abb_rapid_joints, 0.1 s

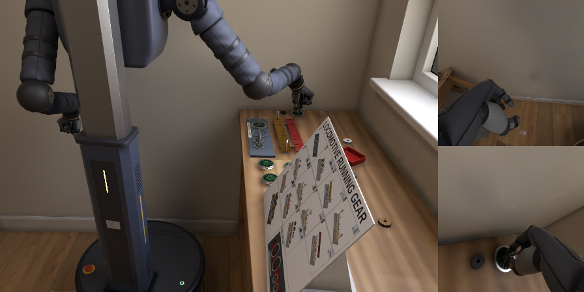R joints 4 37 11 72 23 -50 21, 488 -591 787, 0 0 -100, 81 -59 0, 0, tips 15 39 124, 17 57 125, 7 44 69, -10 40 61, -21 39 55. L joints -46 -8 11 114 -27 -39 50, 204 317 706, 0 0 -100, -70 -72 0, 10, tips 15 -29 124, 15 -64 126, 6 -44 74, -10 -40 66, -22 -39 59. Torso joints 780. Base. Camera -1017 -492 1418, 86 14 -49, 17 -99 1
T_ROB_R: MoveAbsJ [4.0,37.0,11.3,71.7,22.5,-50.4,21.1], vmax, fine, tool0;
T_ROB_R: g_MoveTo 0.0;
T_ROB_R: Set_thumb [15.2,38.7,124.3];
T_ROB_R: Set_index [16.6,56.7,125.2];
T_ROB_R: Set_middle [6.6,43.9,68.6];
T_ROB_R: Set_ring [-9.8,39.7,60.6];
T_ROB_R: Set_little [-20.9,39.4,54.8];
T_ROB_L: MoveAbsJ [-45.6,-8.0,11.1,114.0,-26.9,-39.1,49.8], vmax, fine, tool0;
T_ROB_L: g_MoveTo 10.0;
T_ROB_L: Set_thumb [14.8,-29.0,124.1];
T_ROB_L: Set_index [15.0,-64.2,125.6];
T_ROB_L: Set_middle [6.0,-43.7,74.5];
T_ROB_L: Set_ring [-10.0,-40.3,66.0];
T_ROB_L: Set_little [-21.6,-38.8,59.5];
Set_torso [779.5];
Set_base [0.0,0.0,0.0];

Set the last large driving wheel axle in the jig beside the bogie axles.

T_ROB_R: MoveAbsJ [3.5,37.7,11.9,74.0,22.9,-52.5,21.6], vmax, fine, tool0;
T_ROB_R: Set_thumb [15.9,48.4,121.3];
T_ROB_R: Set_index [18.0,47.3,122.0];
T_ROB_R: Set_middle [6.6,43.8,66.6];
T_ROB_R: Set_ring [-9.8,39.8,58.4];
T_ROB_R: Set_little [-20.7,39.3,53.3];
T_ROB_L: Set_thumb [14.8,-28.5,124.2];
T_ROB_L: Set_index [15.2,-63.9,124.7];
T_ROB_L: Set_middle [5.9,-43.7,73.7];
T_ROB_L: Set_ring [-10.0,-40.3,66.1];
T_ROB_L: Set_little [-21.3,-39.1,59.0];
